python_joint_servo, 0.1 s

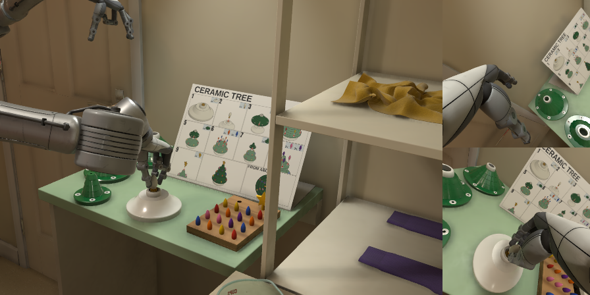R joints 66 58 -83 117 39 -55 69, 636 -134 87, -1 1 -100, 92 39 -1, 14, tips 16 36 134, 26 65 136, 7 67 135, -11 47 60. L joints 76 58 -41 106 66 -97 56, 697 239 409, 0 0 -100, -100 0 0, 104, tips 9 10 133, 26 -112 135, 6 -113 135, -11 -44 72. Torso joints 820. Base. Camera 85 -1229 655, 54 76 -36, 82 -57 2
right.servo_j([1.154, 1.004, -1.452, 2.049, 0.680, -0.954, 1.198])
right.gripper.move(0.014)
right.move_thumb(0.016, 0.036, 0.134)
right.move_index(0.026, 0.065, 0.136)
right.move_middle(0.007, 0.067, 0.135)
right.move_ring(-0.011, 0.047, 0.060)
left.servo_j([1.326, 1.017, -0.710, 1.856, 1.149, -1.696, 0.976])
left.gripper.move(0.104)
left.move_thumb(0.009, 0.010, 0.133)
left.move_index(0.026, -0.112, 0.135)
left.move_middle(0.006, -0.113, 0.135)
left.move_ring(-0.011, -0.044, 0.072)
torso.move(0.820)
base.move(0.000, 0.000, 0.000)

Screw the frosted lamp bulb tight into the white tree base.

right.servo_j([1.133, 0.934, -1.424, 2.063, 0.599, -1.224, 1.509])
right.gripper.move(0.000)
right.move_thumb(0.017, 0.044, 0.132)
right.move_index(0.025, 0.059, 0.134)
right.move_middle(0.006, 0.063, 0.134)
left.servo_j([1.324, 1.016, -0.711, 1.857, 1.146, -1.694, 0.977])
torso.move(0.821)
